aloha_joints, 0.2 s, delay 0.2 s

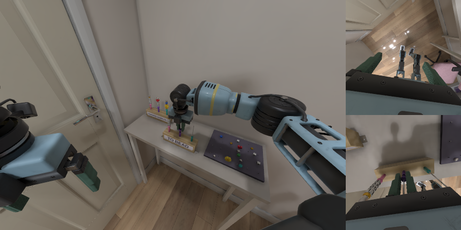R joints 115 26 -93 73 -95 86 -90, 619 -178 916, 8 -7 -99, -67 -74 0, 14. L joints 154 44 -99 130 123 -87 83, 329 160 1097, 0 0 -100, 0 -100 0, 110. Torso joints 416. Base. Camera 193 -22 1338, 78 -20 -60, -25 -97 0
[2.688, 0.769, -1.726, 2.275, 2.139, -1.514, 1.453, 1.00, 2.006, 0.446, -1.631, 1.273, -1.665, 1.504, -1.567, 0.13, 0.416, 0.000, 0.000, 0.000]

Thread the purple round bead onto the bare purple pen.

[2.688, 0.769, -1.726, 2.275, 2.139, -1.514, 1.453, 1.00, 1.994, 0.445, -1.635, 1.271, -1.672, 1.493, -1.567, 0.12, 0.416, 0.000, 0.000, 0.000]
